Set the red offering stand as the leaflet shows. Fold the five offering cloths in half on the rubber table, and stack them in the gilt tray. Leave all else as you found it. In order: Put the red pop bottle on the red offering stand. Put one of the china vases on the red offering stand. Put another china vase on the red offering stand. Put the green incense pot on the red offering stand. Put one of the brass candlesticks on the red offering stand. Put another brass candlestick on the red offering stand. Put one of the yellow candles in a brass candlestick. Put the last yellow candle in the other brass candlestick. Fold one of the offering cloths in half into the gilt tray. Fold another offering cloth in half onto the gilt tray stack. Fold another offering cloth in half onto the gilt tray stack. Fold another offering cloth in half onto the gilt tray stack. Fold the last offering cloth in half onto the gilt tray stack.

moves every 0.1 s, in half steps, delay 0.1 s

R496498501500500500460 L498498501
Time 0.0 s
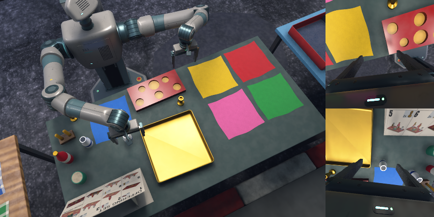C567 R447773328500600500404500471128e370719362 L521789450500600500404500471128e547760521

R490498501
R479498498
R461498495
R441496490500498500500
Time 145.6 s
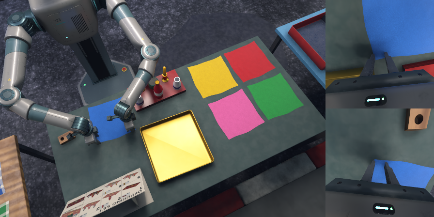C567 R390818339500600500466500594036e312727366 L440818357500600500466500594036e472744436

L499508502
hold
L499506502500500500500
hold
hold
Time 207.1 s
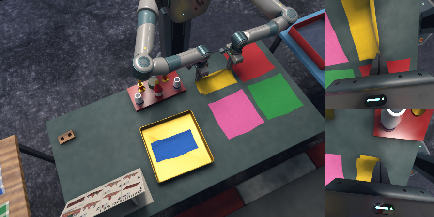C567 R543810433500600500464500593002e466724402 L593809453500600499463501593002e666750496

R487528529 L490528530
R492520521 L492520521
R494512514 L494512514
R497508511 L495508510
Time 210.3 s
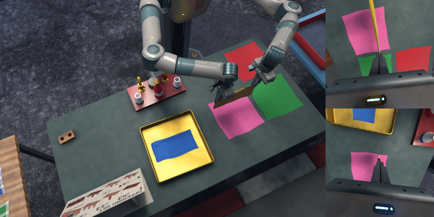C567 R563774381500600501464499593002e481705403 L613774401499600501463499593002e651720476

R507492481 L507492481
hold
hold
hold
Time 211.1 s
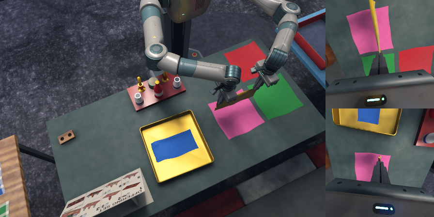C567 R565773376500600501464499593002e484705404 L615772395500600500463500593002e648719473

hold
hold
B500497500
B500491500
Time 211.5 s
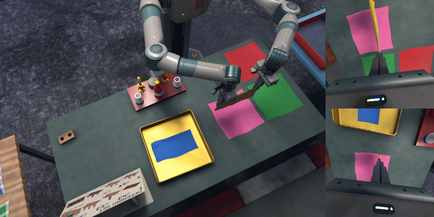C567 R565773376500600501464499593002e484705404 L615772396500600500463500593002e648719473

B500482500
L494498502 B500472500
B500462500
B500453500
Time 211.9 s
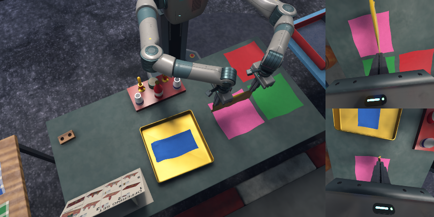C567 R558772373499600500464499593002e478705401 L608772392499600500463500593002e642719471

B500446500
B501440500
B501435500
B500432500
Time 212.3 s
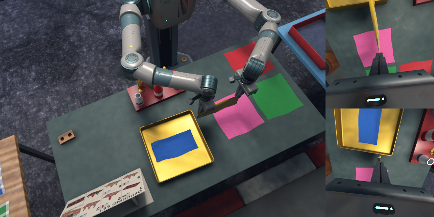C567 R536772363500600500464499593002e458705392 L586772382499600500463500593002e622719461

B500430500
B500429500
B501429500
B500432500
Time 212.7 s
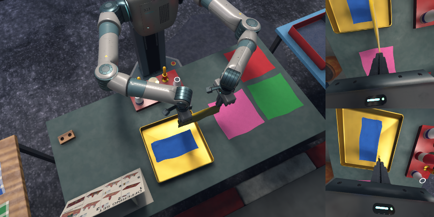C567 R509772350500600501464499593002e431705379 L559772370500600500463500593002e596719449

B500436500
B500440500
B501446500
B500453500
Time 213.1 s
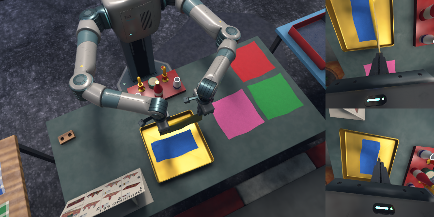C567 R484773339500600501464499593002e406705368 L534772359500600500463500593002e571719438

B500462499
B500471500
B500481500
B500490500
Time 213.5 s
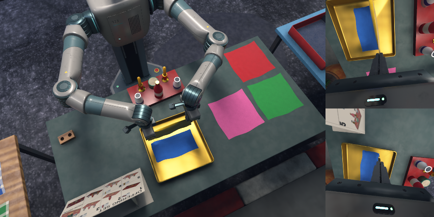C567 R470773332500600501464499593002e391705361 L520772352500600500463500593002e555719431

hold
hold
hold
hold
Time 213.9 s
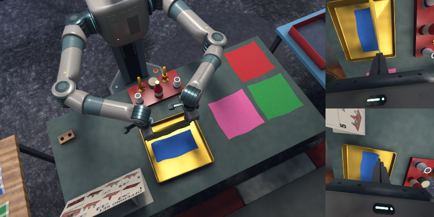C567 R470773332500600501464499593002e389705360 L520772352500600500463500593002e553719430

hold
R501500496498500499500 L501500496498500499500
R507502488493500498500 L507502488495500497500
R512504478488500495500 L514504475490500495500
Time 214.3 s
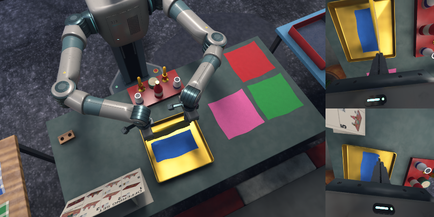C567 R470773331500600500464500593002e389705360 L520773351500600499463501593002e553719429

R517508466486500494500 L519508465488500493500
R522510454481500493500 L522510454481500493500
R528512444479500492500 L528514444479502492500
R532514437474500491500 L533514434474502489500
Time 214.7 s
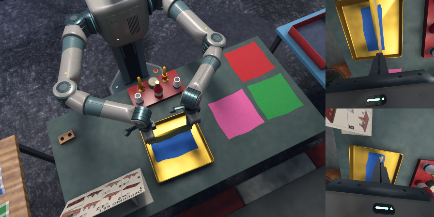C567 R473775325503600491464509593002e390706360 L523774344503600491464509593002e552719429

R534516432472502489500 L536516429472502489500
R533516428471502487500 L535516427469500488500
R535518427469502488500 L535518427472500489500
R535518427469500488500 L535518427471502487500e490516495
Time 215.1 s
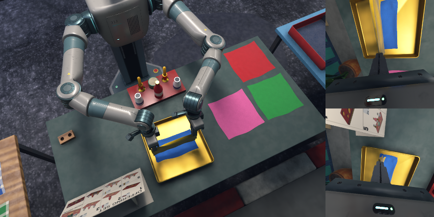C567 R479778313509597476466526590002e392708360 L529778332509597476465526590002e552722428

R534520432472500489500 L536518429472502489500
R526522447479500492500 L529522444477502492500
R517528464486500494500 L520528463484500494500
R507536488491500496500 L507534488491500496500
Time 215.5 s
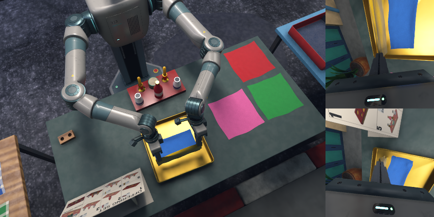C567 R484782301515591462468541585002e395712360 L535782320514591462468541586002e550725428

R497538505 L498538507
R491532526496500499500 L492532523496500499500
R488524537496500499500 L488526537496500499500
R485520542 L486522544
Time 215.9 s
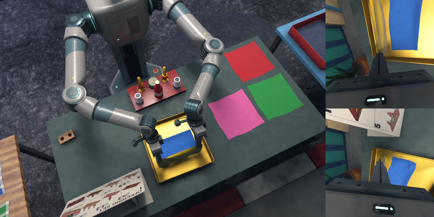C567 R484788302516590459468544584002e395716359 L535788321516590459469544584002e552729429

R483520542498500499500 L484520544498500499500
R483524542498500499500 L484522540498500499500
R484526540 L484526540498500499500
R486528537498500499500e485512498 L486528537498500499500
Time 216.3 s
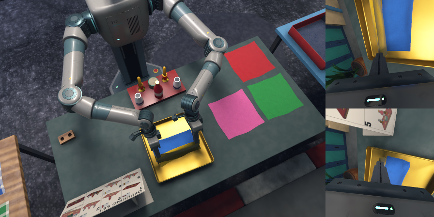C567 R482792309516589457469546583002e389717359 L532792328516589457469546583002e557732434

R486526537498500499500e487510499 L486528537498500499500
R486528537498500499500e487512499 L486528537498500499500e516516518
R486532537498500499500 L486532537498500499500
R487528535498500499500 L487528535496500499500
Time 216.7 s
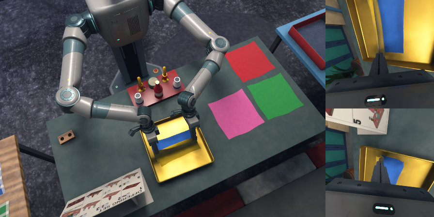C567 R479798315517588455469548582002e386718358 L530798334517588455469548582002e561736438

R485532535496500499500 L485532535
R487532535 L487532535498500499500
R487532533496500499500 L487532535498500499500
R487532533 L487532533
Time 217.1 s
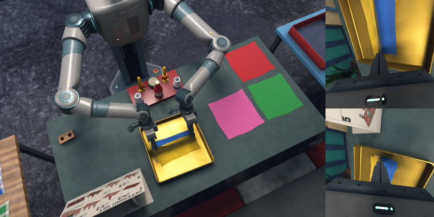C567 R477803320518587454469550581002e383721358 L528802339518587454470550581002e564739441

R487534533498502499500 L487534533496500499500
R489532532498500499500 L489534532
R488532531498500499500 L490532530496500499500
R491526526498500499500 L491526526
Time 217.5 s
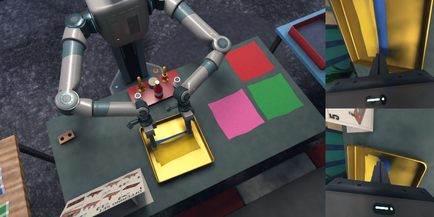C567 R475809326518586452470551580002e382725358 L526809345518586452470552580002e566744444

R491520519 L491520519
R495510512 L495510512
R496508509498500501500 L496506509
L498502507499500498500
